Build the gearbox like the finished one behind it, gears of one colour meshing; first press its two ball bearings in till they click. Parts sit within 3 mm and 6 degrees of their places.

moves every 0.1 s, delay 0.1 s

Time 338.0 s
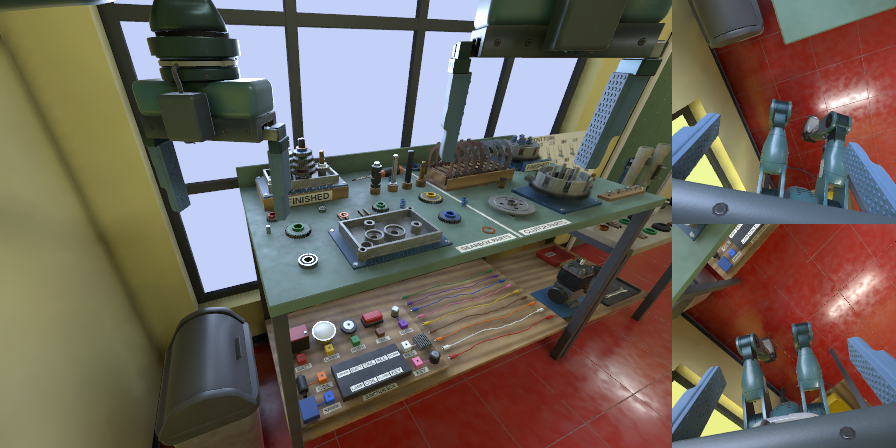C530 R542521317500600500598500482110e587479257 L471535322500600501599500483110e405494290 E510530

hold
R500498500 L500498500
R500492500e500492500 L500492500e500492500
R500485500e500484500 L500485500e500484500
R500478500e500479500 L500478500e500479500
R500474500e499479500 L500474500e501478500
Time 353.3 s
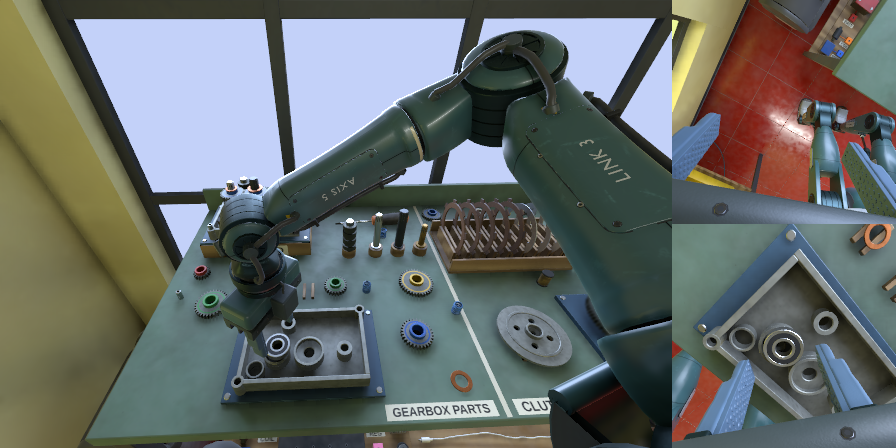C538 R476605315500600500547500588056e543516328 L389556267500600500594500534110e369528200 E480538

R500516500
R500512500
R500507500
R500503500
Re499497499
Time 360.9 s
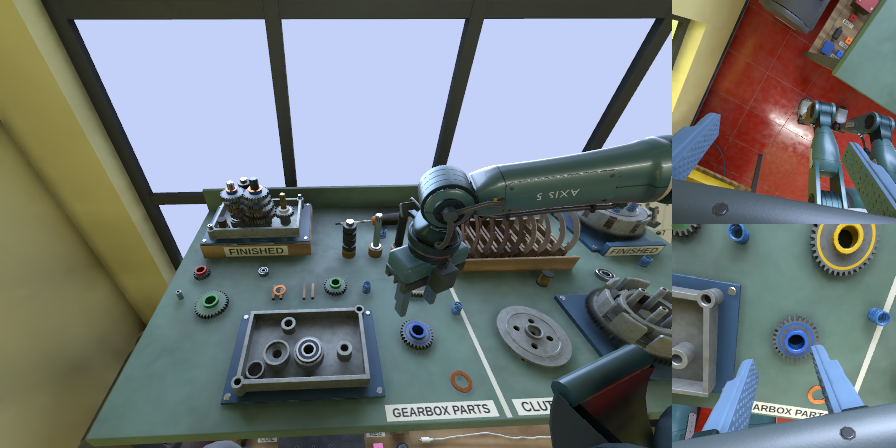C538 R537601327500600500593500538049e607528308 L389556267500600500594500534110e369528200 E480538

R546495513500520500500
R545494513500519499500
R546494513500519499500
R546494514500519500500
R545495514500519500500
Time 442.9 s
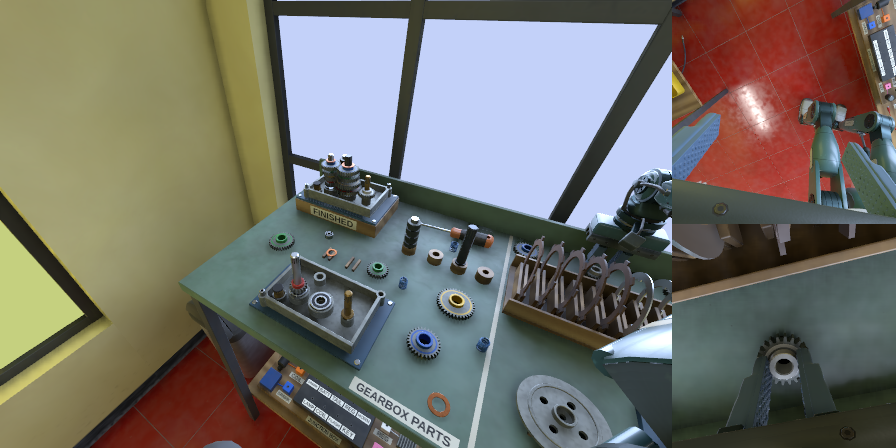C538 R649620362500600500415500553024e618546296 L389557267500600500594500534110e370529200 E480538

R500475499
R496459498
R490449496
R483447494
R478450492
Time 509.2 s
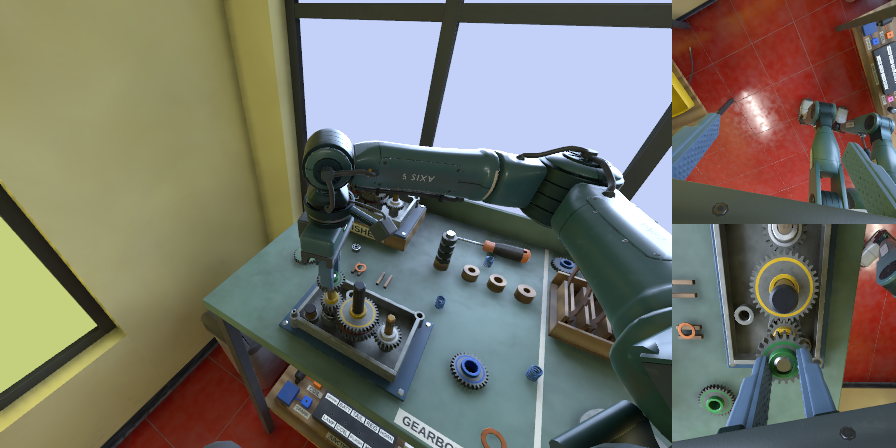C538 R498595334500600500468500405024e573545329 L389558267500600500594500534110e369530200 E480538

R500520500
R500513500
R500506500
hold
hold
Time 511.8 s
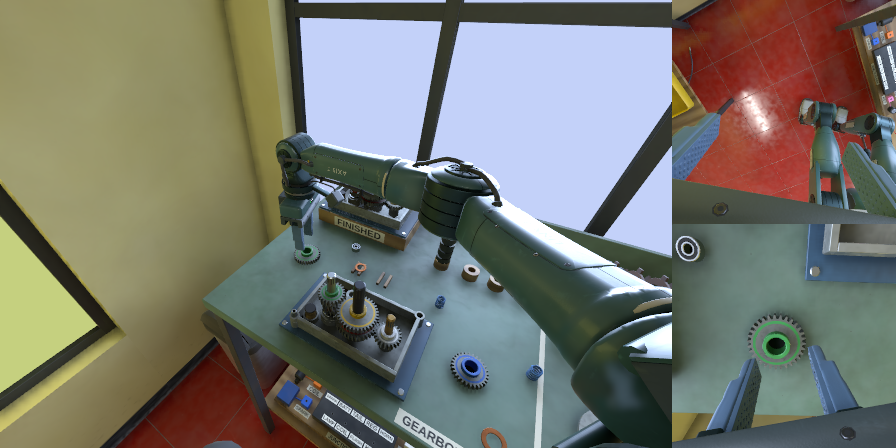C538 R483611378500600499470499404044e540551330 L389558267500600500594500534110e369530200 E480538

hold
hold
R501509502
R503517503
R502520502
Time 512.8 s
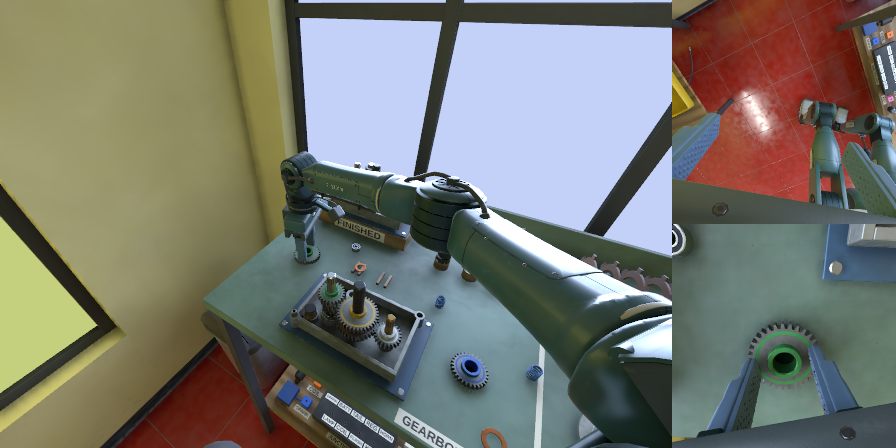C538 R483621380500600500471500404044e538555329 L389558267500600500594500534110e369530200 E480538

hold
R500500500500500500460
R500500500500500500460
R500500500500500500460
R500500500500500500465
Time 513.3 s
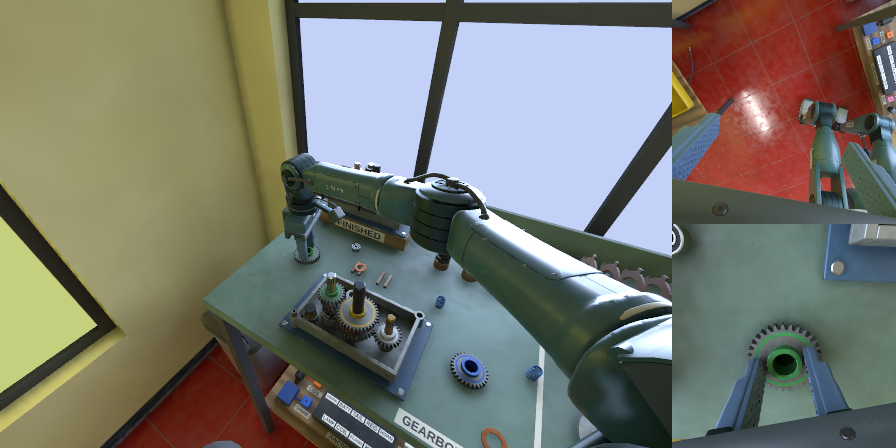C538 R483621380500600500471500404031e538555329 L389558267500600500594500534110e369530200 E480538

hold
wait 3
R500488500
R501475498
R506462493
R513457485
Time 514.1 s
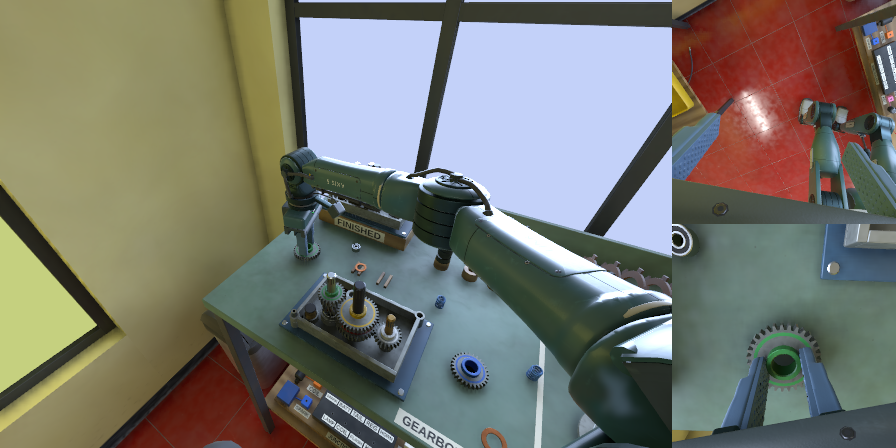C538 R484617379500600500470500404029e539553329 L389558267500600500594500534110e369530200 E480538

R521460476500501500500
R527468468500503500500
R531474464
R532474464499503500500
R531474463499503500500
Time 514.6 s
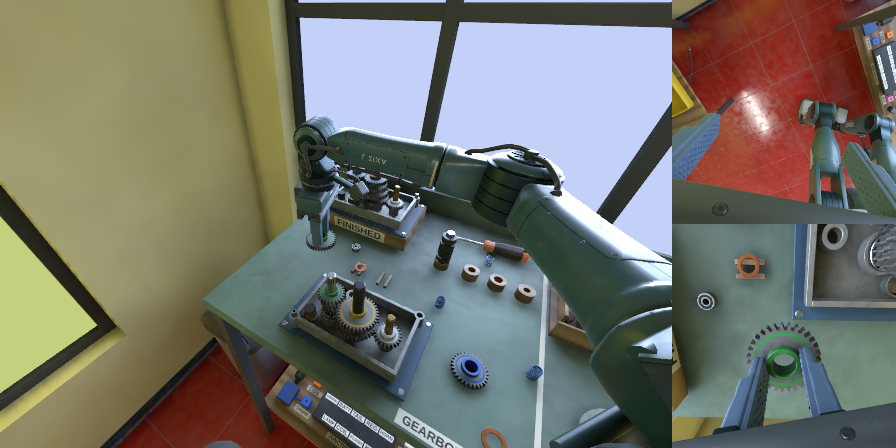C538 R495598367500600501468501405029e561546331 L389558267500600500594500534110e369530200 E480538

R531475463499503500500
R531475464
R530476466499502500500
R524481472
R516486480500502499500
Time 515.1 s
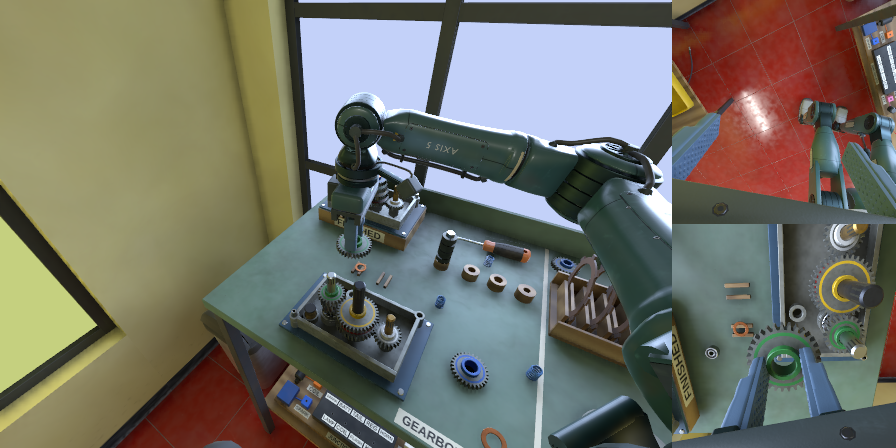C538 R511585348500600500464500407029e582542326 L389558267500600500594500534110e369530200 E480538

R508492490
hold
hold
R500500500
hold
hold
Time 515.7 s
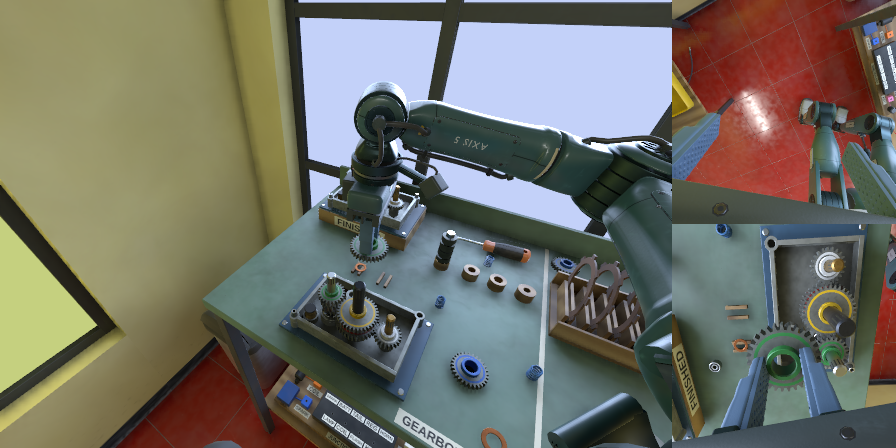C538 R515581343500600500462501407029e586541324 L389558267500600500594500534110e369530200 E480538

R497500490
R495501480
R493502474500501501500
R492502473
R493503475499501500500e496497502
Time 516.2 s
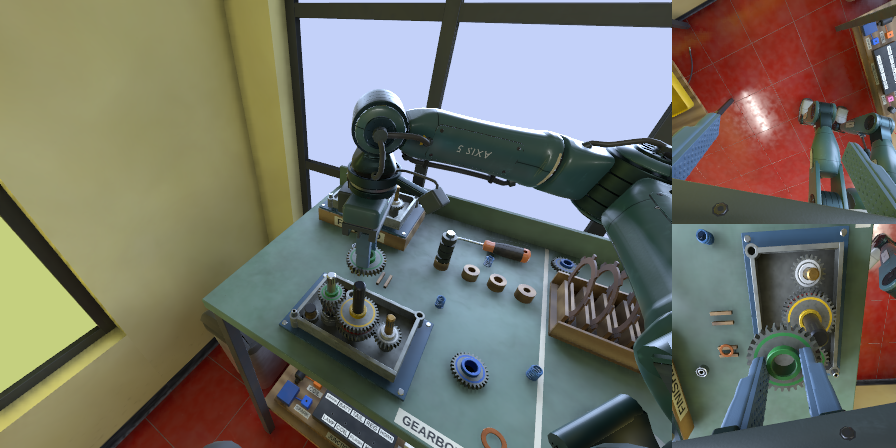C538 R513582334500600501461500408029e586541324 L389558267500600500594500534110e369530200 E480538

R494504479
R496507487
R498510494
R500511499
R500511500
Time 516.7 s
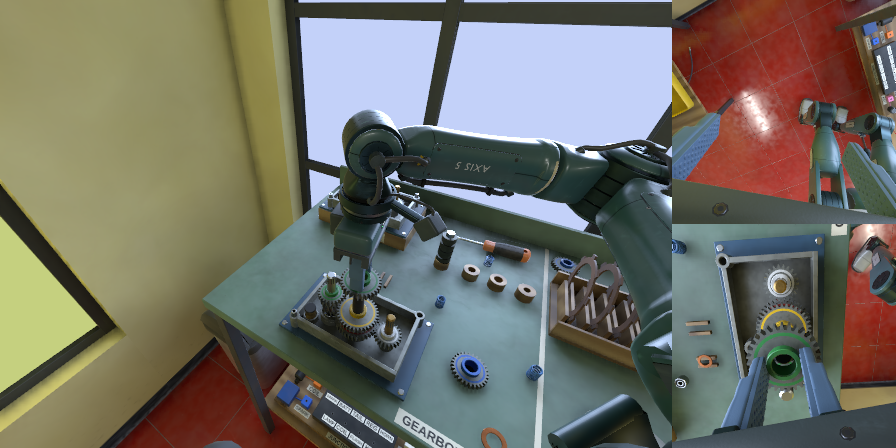C538 R510586327500600500461500408029e585541325 L389558267500600500594500534110e369530200 E480538

R500516500
R500523500
R500528500
R500529500
R500523500
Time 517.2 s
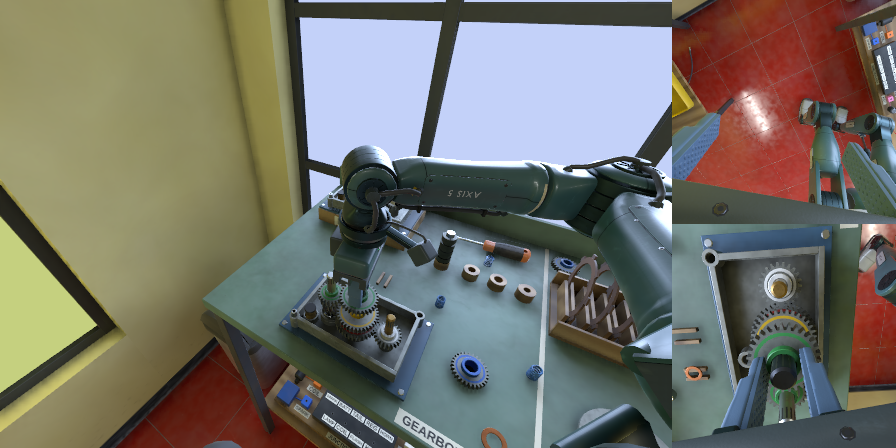C538 R510597327500600500461500408029e585546324 L389558267500600500594500534110e369530200 E480538

R500514500
R500506499
hold
hold
R500500500
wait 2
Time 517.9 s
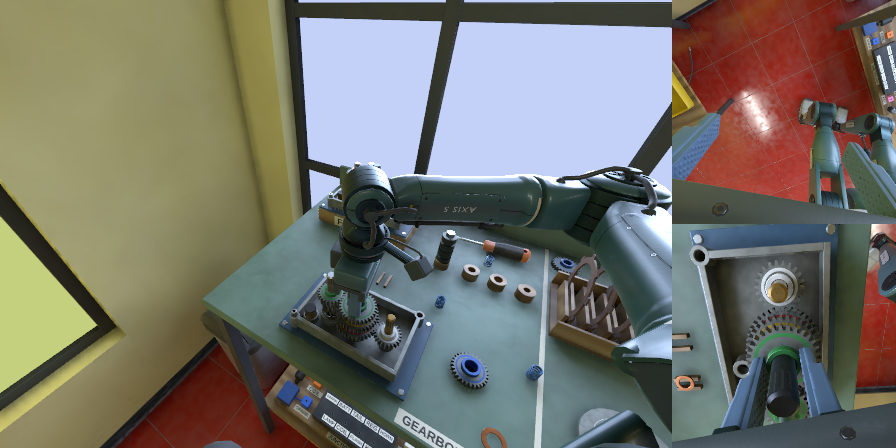C538 R510602327500600500461500408029e586549324 L389558267500600500594500534110e369530200 E480538

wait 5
R500499500500500500510
R500500500
hold
hold
hold
R500493500
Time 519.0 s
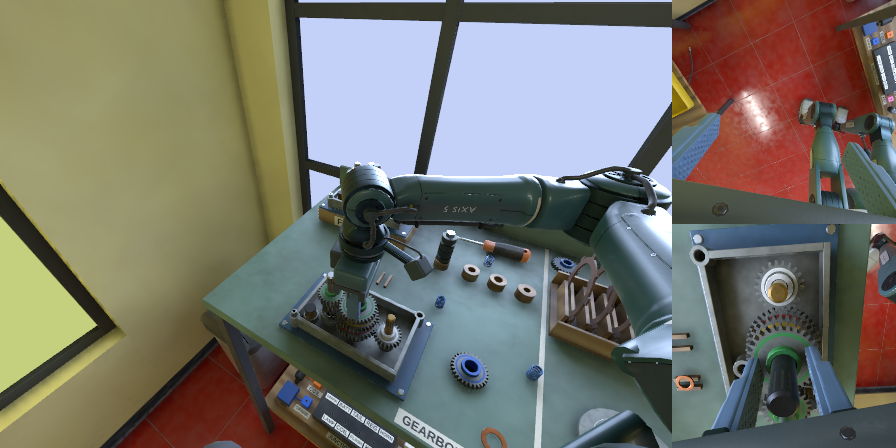C538 R510602327500600500461500408039e586549324 L389558267500600500594500534110e369530200 E480538

R501483499
R503469500
R505456501
R517460505500498500500
R534476511500495500500
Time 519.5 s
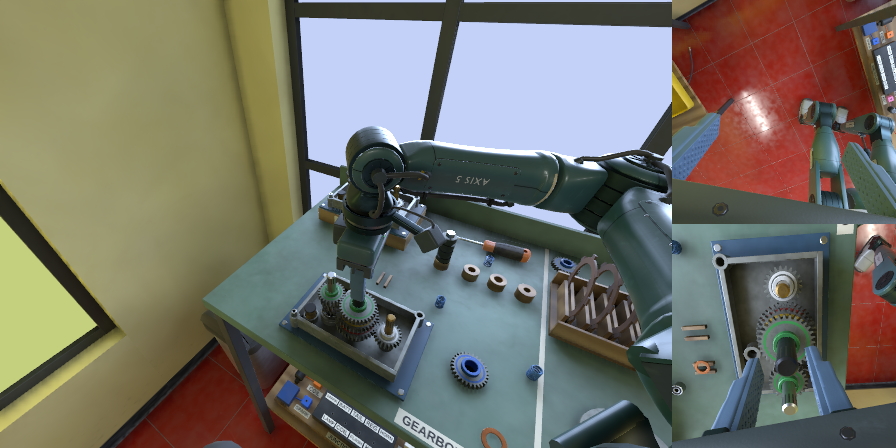C538 R512587327499600500461500408039e586544324 L389558267500600500594500534110e369530200 E480538

R547491515500493500500
R551499517500493500500
R551502517500492499500
R551502517500492499500
R551502517500493500500
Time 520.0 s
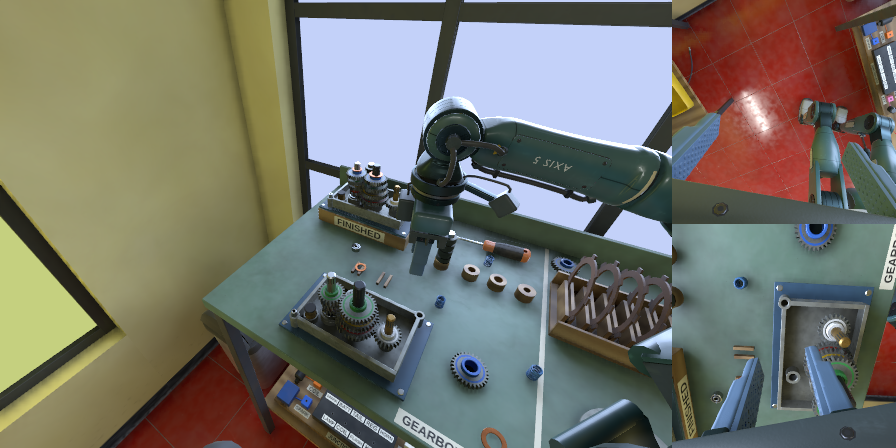C538 R537584335500600500473500404039e605542312 L389558267500600500594500534110e369530200 E480538

R551502517500493500500
R551502517500492500500
R551502517500492499500
R552502517500492499500
R551502517500492500500
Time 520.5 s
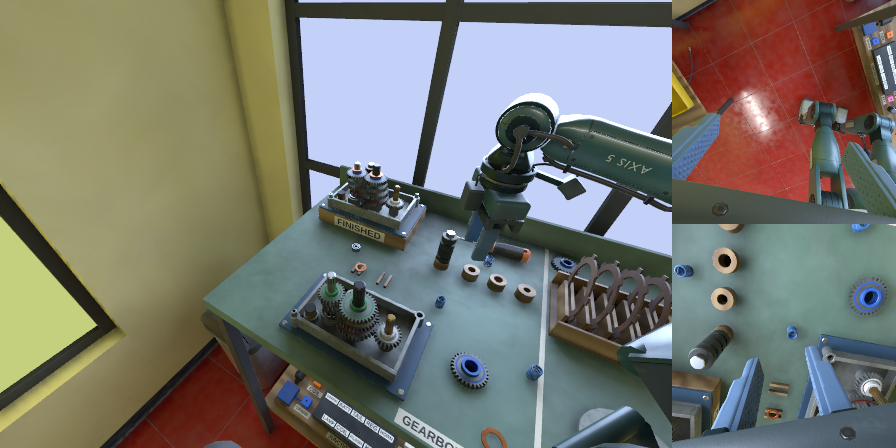C538 R564585344500600500487500401039e618541295 L389558267500600500594500534110e369530200 E480538

R551502518500493500500
R551502518501493500500
R551502517501492499500
R551502517500492499500
R551501518500492500500
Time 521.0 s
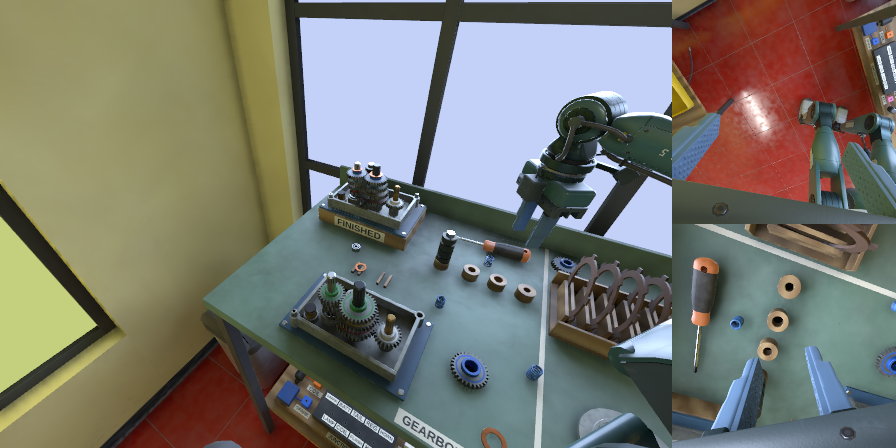C538 R592586353500600500500500400039e623539286 L389558267500600500594500534110e369530200 E480538

R551502518500492500500
R550505517501492499500
R549510517501492499500
R545519516500493500500
R540530514500494500500
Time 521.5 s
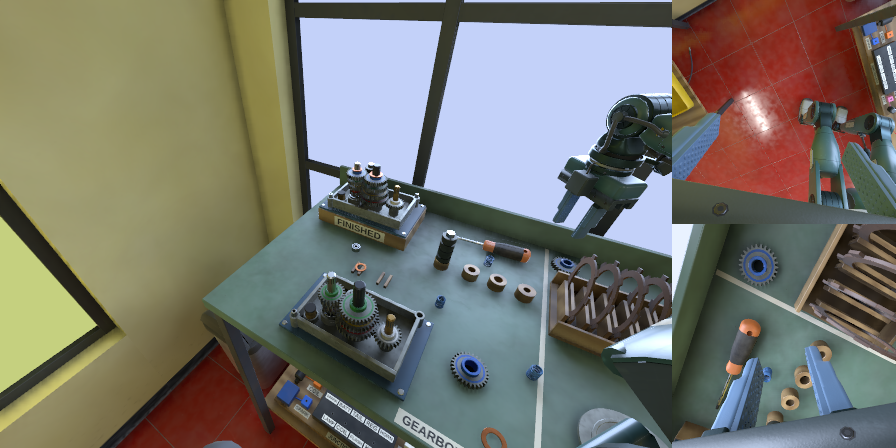C538 R619589362499600500514500401039e623540287 L389558267500600500594500534110e369530200 E480538

R533539513500495499500
R528543511501496499500
R521540509501497499500e492506514 Le500501500
R516531506501498500500
R509517505501498500500
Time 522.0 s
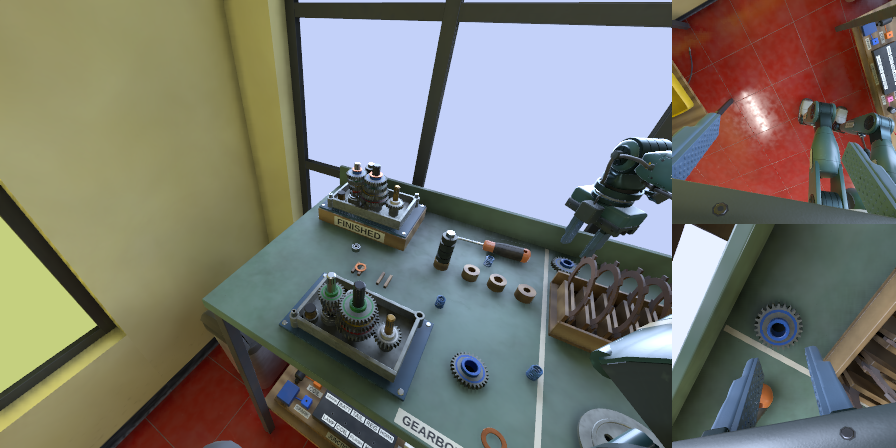C538 R634609367500600500522500402039e619544294 L389558267500600500594500534110e369530200 E480538

R504508502
hold
hold
R500501500
R501508500
R502515501
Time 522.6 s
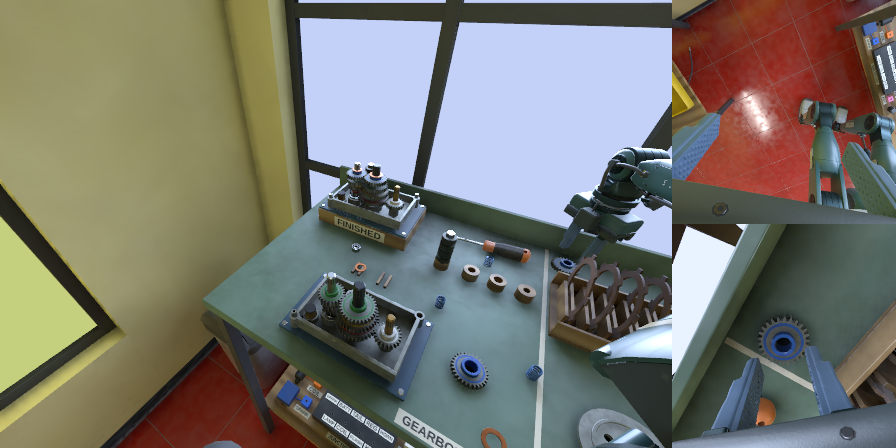C538 R636612368500600500523500403039e618545296 L389558267500600500594500534110e369531200 E480538

R502518501
R501517500
R501514500
R501509500
R500505500
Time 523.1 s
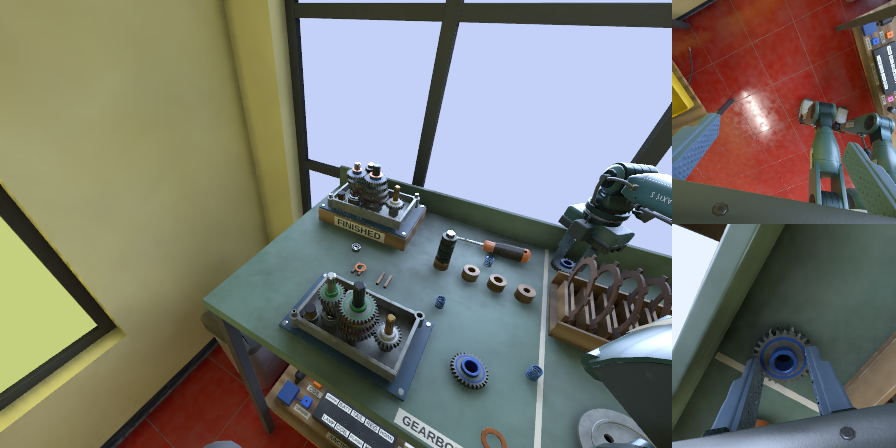C538 R637620368500600500523500403039e616547298 L389558267500600500594500534110e369531200 E480538

hold
hold
R500501500499500500461
hold
R499501501
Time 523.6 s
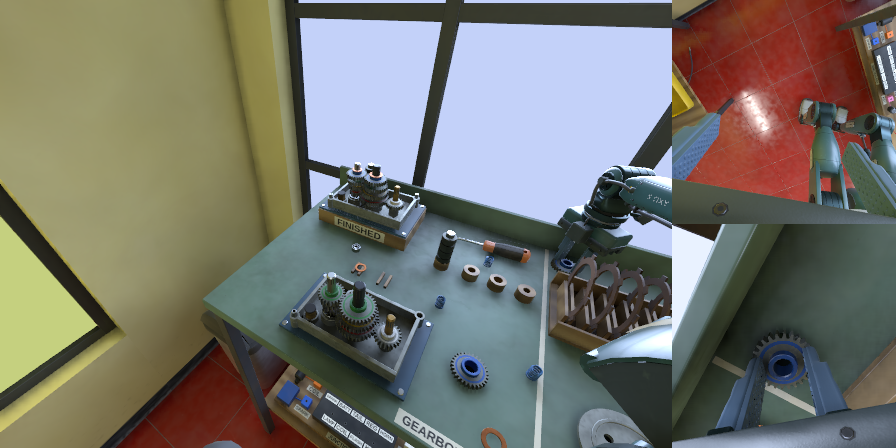C538 R637621368500600499523500403030e616548298 L389558267500600500594500534110e369531201 E480538

hold
hold
hold
R499488500
R498473500
R494458497
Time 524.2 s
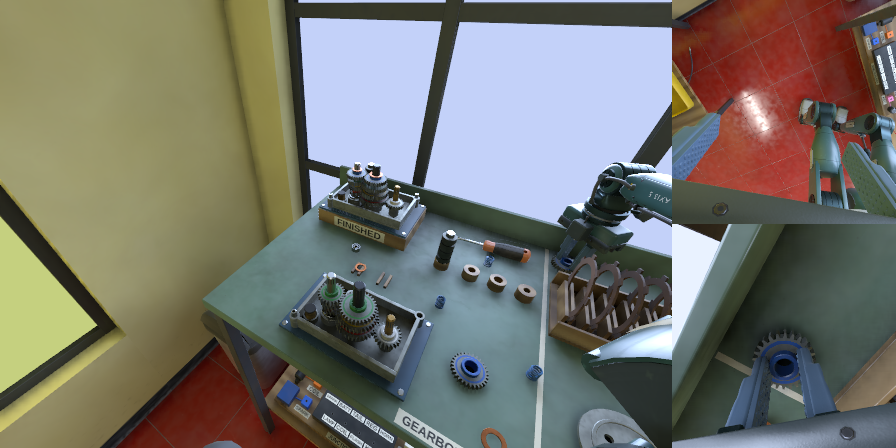C538 R637618368500600499523500403024e616547298 L389558267500600500594500534110e369531200 E480538

R486450495
R475451493
R466457492
R458466490500499500500
R452474488
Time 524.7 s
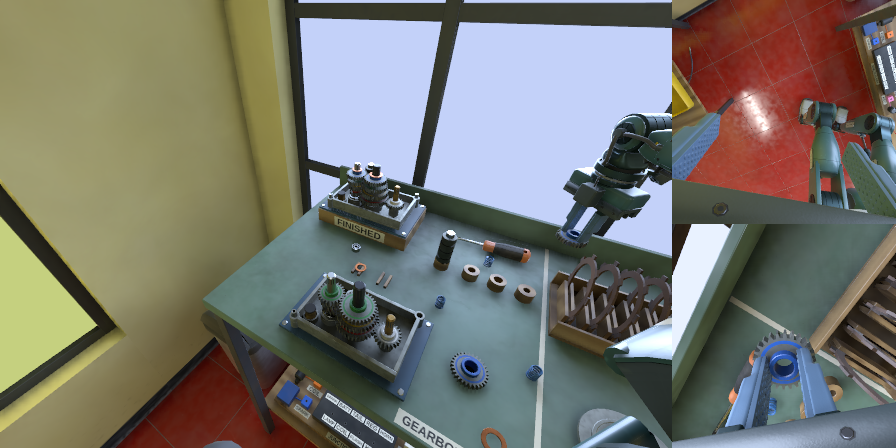C538 R625595365500600500523500403024e621541291 L389558267500600500594500534110e369530200 E480538

R448484487
R446491487
R445495487499499500500
R444496486
R444496486500499501500
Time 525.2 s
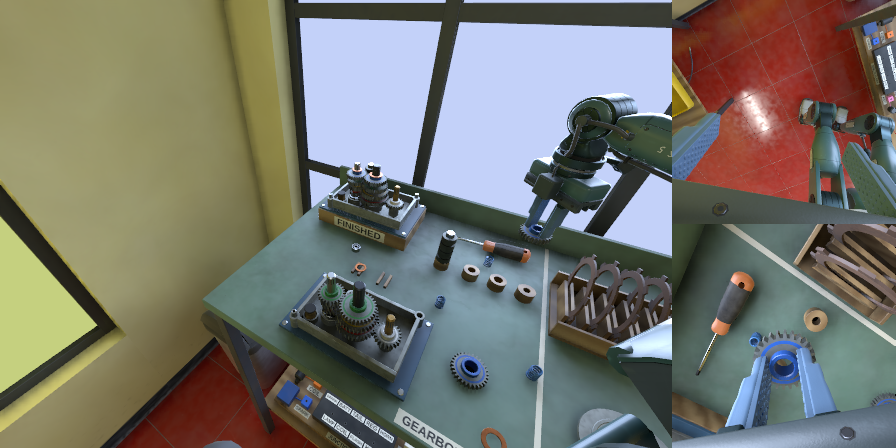C538 R597588359501600500524500403024e622540288 L389558267500600500594500534110e369530200 E480538

R445495487500499501500
R445495487
R445495487e488499520 Le501500500
R445495487500499500500
R445494487
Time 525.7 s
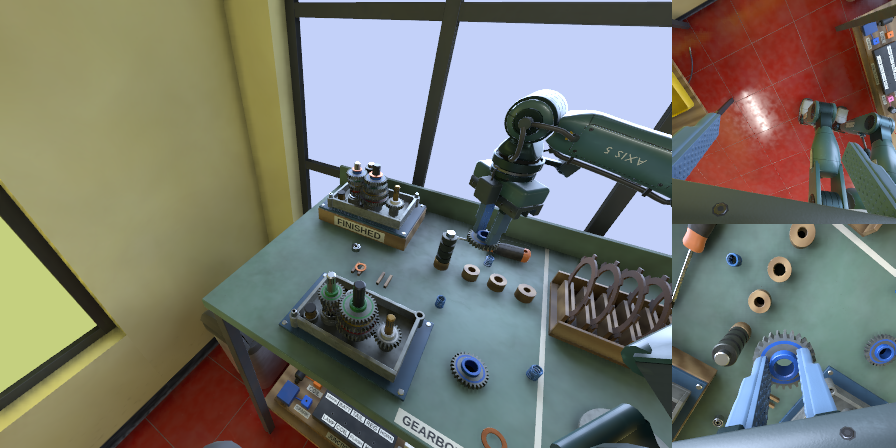C538 R568585352500600500525500403024e618540295 L389557267500600500594500534110e369530200 E480538

R445496487
R445496487499499501500
R446495487
R446495487500499500500
R445495487
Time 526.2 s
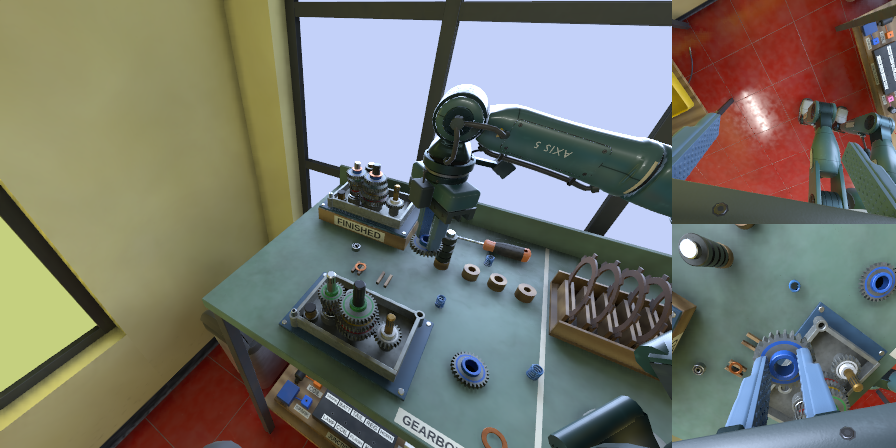C538 R538583345500600499527499404024e606541310 L389557267500600500594500534110e369530200 E480538

R445495487500499500500
R445496488500499501500
R446498488e456495523
R446500487500499500500
R448501487
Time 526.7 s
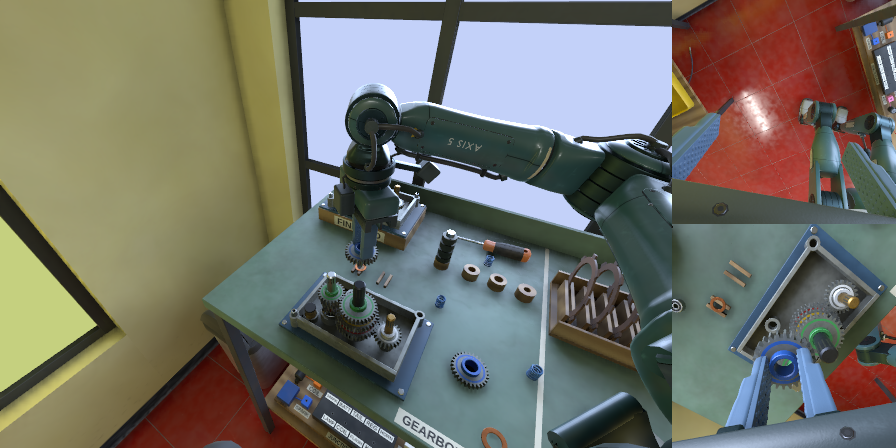C538 R509581339500600500528499404024e584541325 L389557267500600500594500534110e369530200 E480538

R457502490
R470501493501499501500
R485500496
R495500499
hold
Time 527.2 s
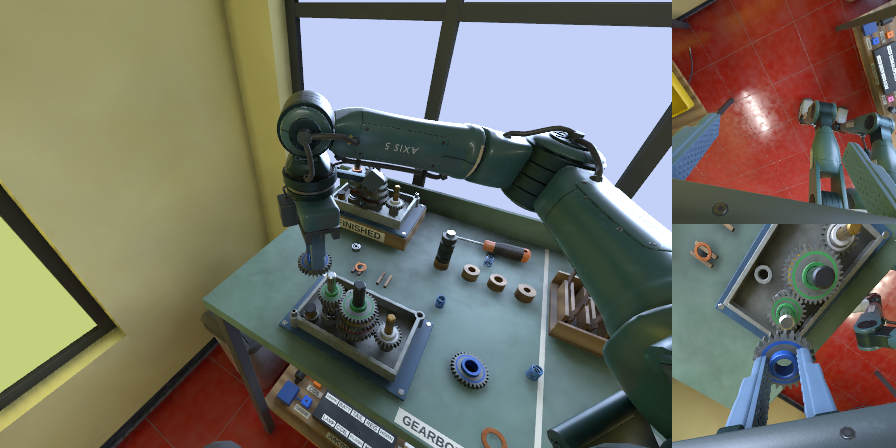C538 R492582334500600500530500405024e566540331 L389558267500600500594500534110e369530200 E480538

hold
B500500499
B500500490
B500501474
B500501456
B501501442
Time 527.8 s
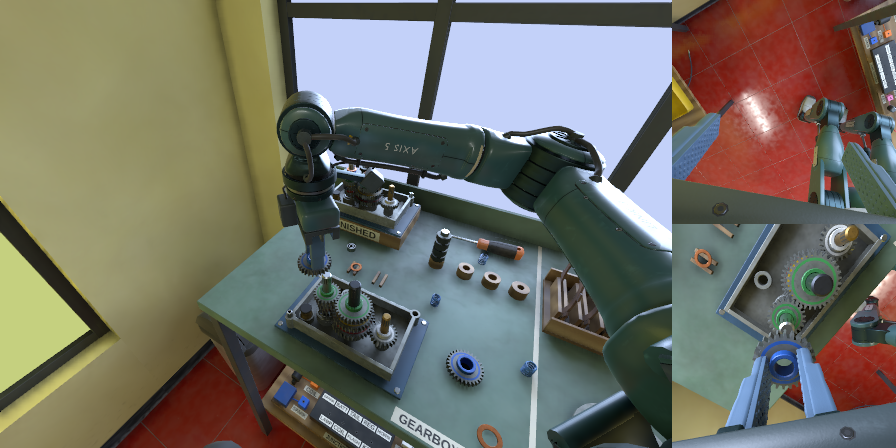C538 R492582335500600500530500405024e566540331 L389558267500600500594500534110e369530200 E480538

B501501436
B500502436
B500501443
B500501455
B500501473
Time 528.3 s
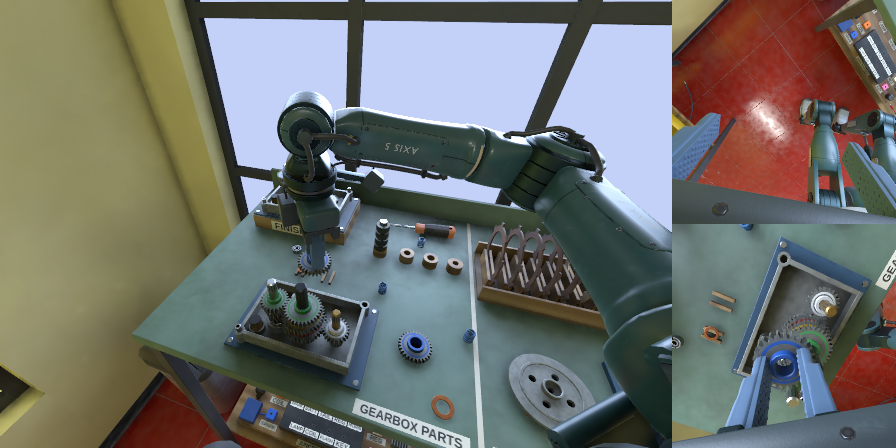C538 R492582335500600500530500405024e566540331 L389558267500600500594500534110e369530200 E480538

hold
hold
hold
hold
hold
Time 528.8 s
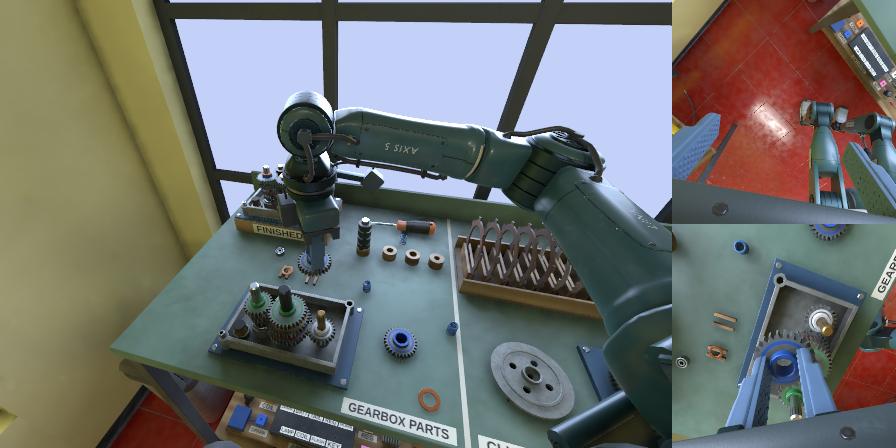C538 R492582335500600500530500405024e566540331 L389558267500600500594500534110e369530200 E480538

hold
R491499498
R481498495
R470496493
R466496492
